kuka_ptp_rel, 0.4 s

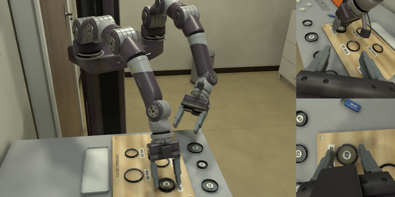R joints 7 75 4 56 -32 19 48, 691 -304 815, 45 -23 -86, -45 -89 0, 61. L joints -15 58 28 59 102 47 40, 593 -122 890, 31 -82 -48, -94 -35 0, 68. Torso joints 718. Camera 1189 -803 1491, -67 57 -48, 65 76 0

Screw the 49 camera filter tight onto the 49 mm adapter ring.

R: PTP_REL {A1 4.78, A2 0.46, A3 -1.94, A4 2.35, A5 52.58, A6 -1.93, A7 -75.39}
